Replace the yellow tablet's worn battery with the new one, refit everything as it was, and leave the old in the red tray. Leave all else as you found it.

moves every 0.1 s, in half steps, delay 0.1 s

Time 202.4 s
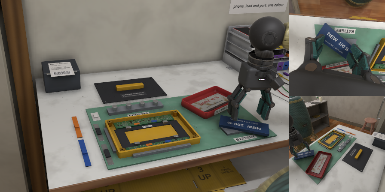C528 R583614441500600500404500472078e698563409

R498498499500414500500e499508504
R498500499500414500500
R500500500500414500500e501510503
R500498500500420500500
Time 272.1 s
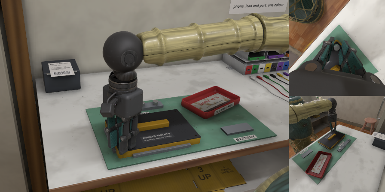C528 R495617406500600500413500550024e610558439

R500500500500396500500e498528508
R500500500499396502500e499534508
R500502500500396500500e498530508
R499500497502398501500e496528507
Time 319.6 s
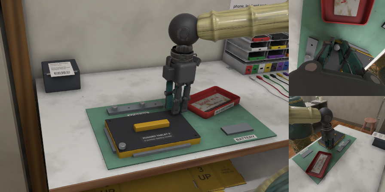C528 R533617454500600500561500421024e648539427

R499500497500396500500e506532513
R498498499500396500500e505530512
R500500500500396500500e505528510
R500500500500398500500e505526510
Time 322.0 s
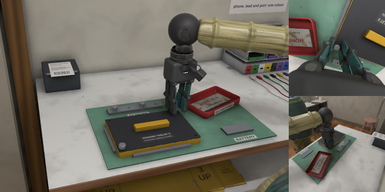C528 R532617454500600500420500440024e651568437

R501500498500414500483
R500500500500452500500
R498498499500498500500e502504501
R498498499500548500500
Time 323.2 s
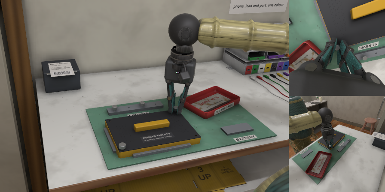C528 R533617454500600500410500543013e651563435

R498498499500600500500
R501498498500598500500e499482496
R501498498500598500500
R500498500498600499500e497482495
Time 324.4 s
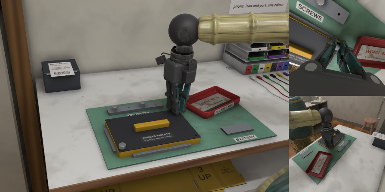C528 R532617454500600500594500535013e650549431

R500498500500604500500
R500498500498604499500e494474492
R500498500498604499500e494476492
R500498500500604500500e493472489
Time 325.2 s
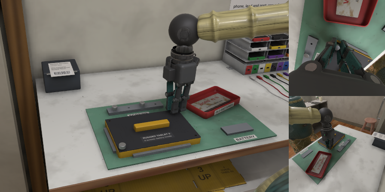C528 R532617454500600500537500407013e647536426

hold
hold
R500498500500500500500
R500500500500500500511
R500500500500498500500
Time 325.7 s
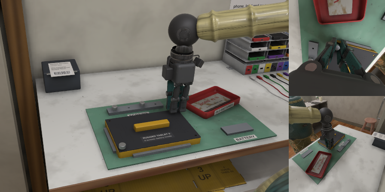C528 R532617454500600500531500405013e647537426

R500500500500482500500
R500498500500442500500e506518508
R499498497500410500500e508530513
R498500499500398500500
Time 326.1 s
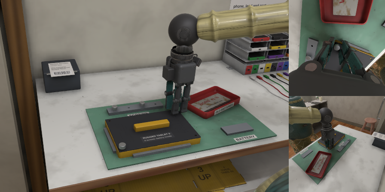C528 R533617454500600500558500418024e648540428

R498502499500396500500e506530513
R498500499500396500500e508534513
R500500500500396500500e507530511
R500500500500396500500e505528510
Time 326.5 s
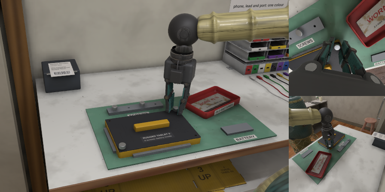C528 R532617454500600500599500484024e649547430

R501498498500396500500
R501500498500398500500e504526508
R498500499500398500500
R498502499500396500500e501526509
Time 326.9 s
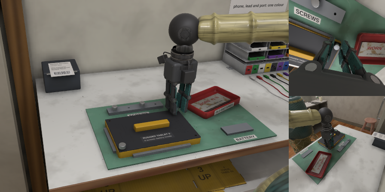C528 R533617453500600500580500559024e650552432

R498498499500396500500e503528509
R500500500500396500500
R500500500500398500500e502522507
R500500500502398501500
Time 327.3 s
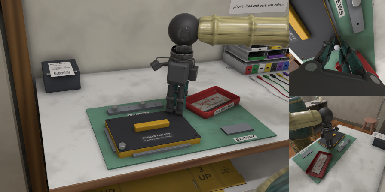C528 R532617454500600500513500599024e650557434

R500500500502396501500e503520505
R501498498500398500500e500524506
R498500499500400500500
R498500499500400500500e500522506
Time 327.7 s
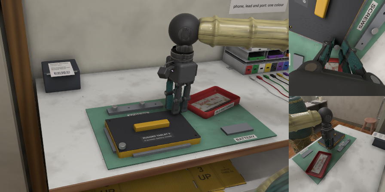C528 R533617453500600500439500580024e651561435

R499498497500400500500
R500502500500402500500e501518504
R500500500500402500500
R500500500500402500500e501520504
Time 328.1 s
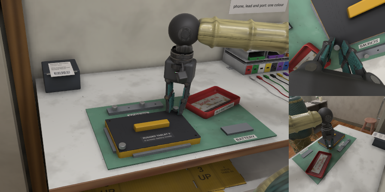C528 R533617454500600500401500516024e651565436

R498500499500402500500
R500500500500402500500e499518504
R499498497500400500500
R499500497500400500500e503516503
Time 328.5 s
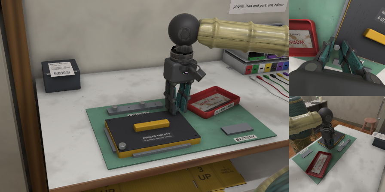C528 R533617454500600500418500443024e651569437

R500500500500424500483
R500500500500464500500
R498500499500514500500e500500500
R498500499500562500500e503496499
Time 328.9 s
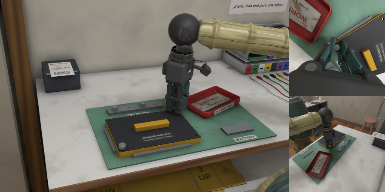C528 R533617454500600500449500414014e651570437

R498500499500590500500
R498500499500600500500e501484496
R498500499500600500500e501490498
R498500499500598500500
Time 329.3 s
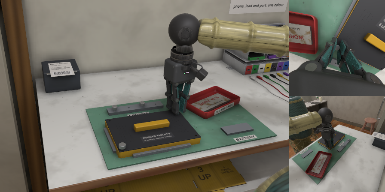C528 R533617454500600500406500466013e651568436

R498500499500598500500e497484497
R498500499500600500500
R498500499500600500500e499484496
R498500499500598500500
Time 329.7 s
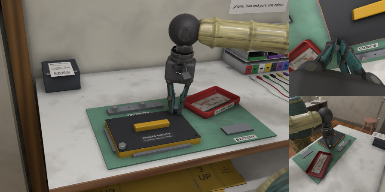C528 R533617454500600500408500540013e651563435

R498500499500598500500e499482496
R498500499500600500500e499486497
R498500499498600499500
R498500499498600499500e499484496
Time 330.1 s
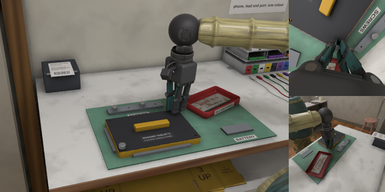C528 R533617454500600500461500592013e651559434

R498500499500600500500
R498500499500602500500e500480494
R498500499500604500500
R498500499500604500500e498478493
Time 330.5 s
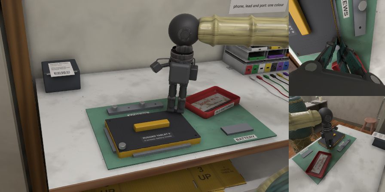C528 R533617454500600500537500593013e650554433

R498500499500604500500e497482495
R500500500500604500500
R500500500500604500500e496476492
R500500500500604500500
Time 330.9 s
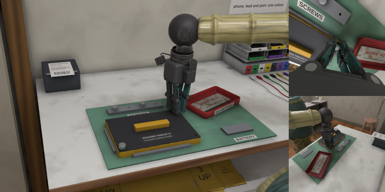C528 R533617454500600500592500539013e650549431

R498500499500606500500e494476492
R498500499500606500500
R500500500500606500500e495474490
R500500500500606500500
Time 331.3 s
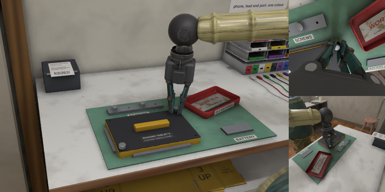C528 R532617454500600500592500461013e649543429

R500500500500606500500e491470489
R500500500500606500500e493472489
R500500500500578500500
R500500500500534500500
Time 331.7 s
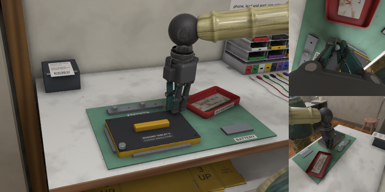C528 R532617454500600500539500408013e647537427

hold
hold
R500500500500502500511
hold
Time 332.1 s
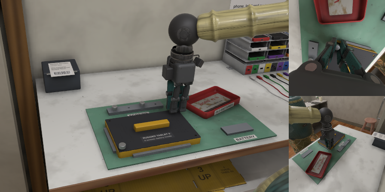C528 R532617454500600500532500405013e647537426

hold
hold
hold
hold
R498482499500498500500
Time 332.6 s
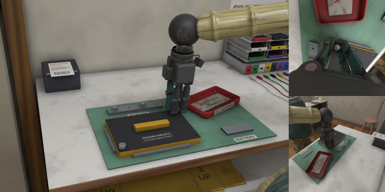C528 R533617454500600500531500405024e647537426

R493466502500494500506e495494496
R464466514500484500500e466498508
R433480526500472500500e433504518
R413492535501466498500e415508523
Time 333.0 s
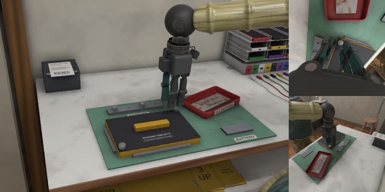C528 R525611457500600500543500410030e640536428

R413500535500466500500e412516524
R427510529500468500500e426520520
R445522522502472501500e446522516
R467524512501478503500
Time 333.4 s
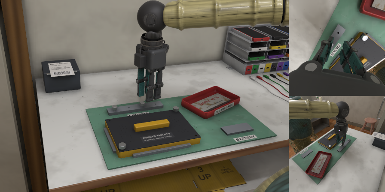C528 R509613463501600499563499423030e623540432

R485520506501486503500
R496512501502494501500
hold
R500500500500500500500
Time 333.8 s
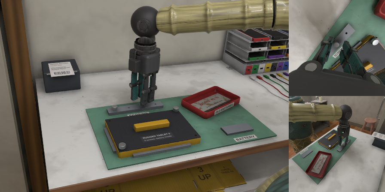C528 R507616464500600500568500427030e621542433

hold
hold
hold
R501510498500500500493
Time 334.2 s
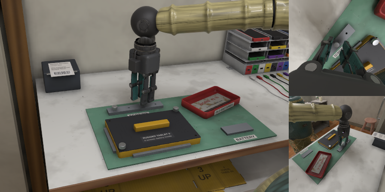C528 R507616464500600500568500427030e621542433

R500520500
R499520502
R500514500
R500508500
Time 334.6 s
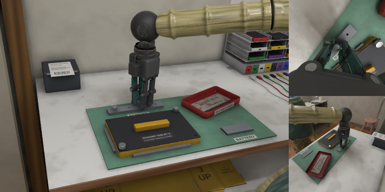C528 R507620464500600500568500427023e621543434

R500502500e503508503
hold
R500498500500500500484
hold
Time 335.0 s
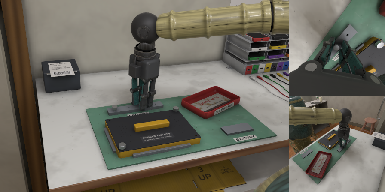C528 R507620465500600500568500427023e622544434

hold
hold
hold
hold
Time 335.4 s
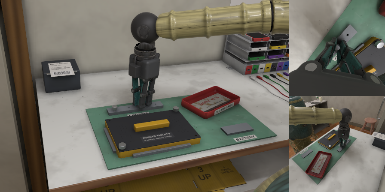C528 R507620465500600500568500427013e621544434

R501484498500498500500
R501468496500492500500
R511452485500480500500
R526446471500468500500e537486491
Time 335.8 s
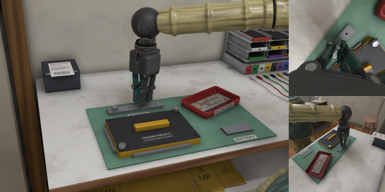C528 R508614463500600500574500432013e623541433

R548458450500462500500e558492489
R561478434500462500500e572492486
R566492425498462499500e576500487
R567498423498462499500e576504487
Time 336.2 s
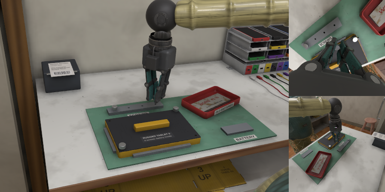C528 R520608450499600501590501457013e638539430

R568502425499462497500e575506484
R568500425499460497500e571508483
R563500428498462499500e566512484
R556502436498462499500e560512484
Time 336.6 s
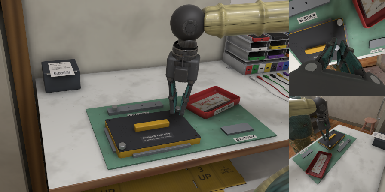C528 R535608433499600501599501485013e655541426

R548506448499462497500e546514488
R536508459499466497500
R524510472498476499500
R511512485498484499500
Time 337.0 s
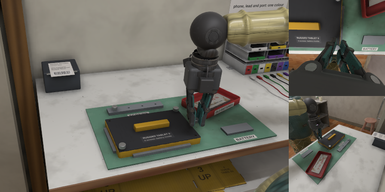C528 R543610424500600501600500510013e663543424

R504508495
hold
hold
hold
hold
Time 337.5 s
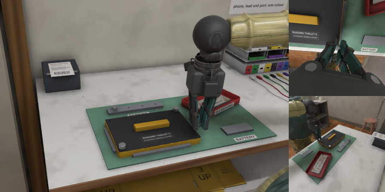C528 R544611423500600500599500513013e663544424

R499500497500456500500e502516507
R499502497500412500500
R500506500500400500500e502532513
R498504499500400500500
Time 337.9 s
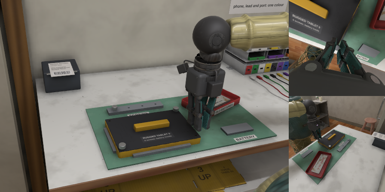C528 R544611423500600500579500561013e664549426

R500504500500398500500e503530511
R498502499500398500500e500532513
R498504499500400500500
R499504497500400500500e499526510
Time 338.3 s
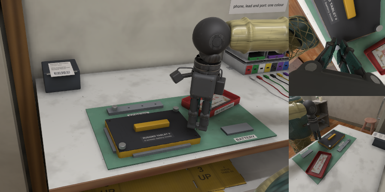C528 R544612423500600500514500599013e663555428

R499502497500398500500
R500504500500398500500e501528509
R498504499500398500500
R498504499500398500500e497528510
